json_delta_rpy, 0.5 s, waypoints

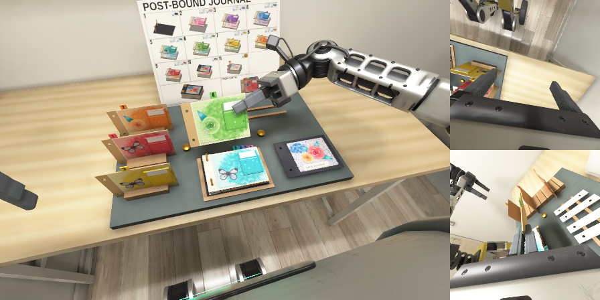R 441 -141 938, -9 93 -36, 83 -13 -55, 4. L 280 270 1000, 0 0 -100, 0 100 0, 110. Base. Head -15 54. Camera 110 -19 1258, 56 -15 -81, -26 -96 0

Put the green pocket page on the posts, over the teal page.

{"right": {"position": {"x": -52.4, "y": -19.3, "z": -22.0}, "rotation": {"roll": -5.7, "pitch": 43.0, "yaw": -7.2}, "grip": 0.00}, "head": {"pan": 0.1, "tilt": 0.0}}
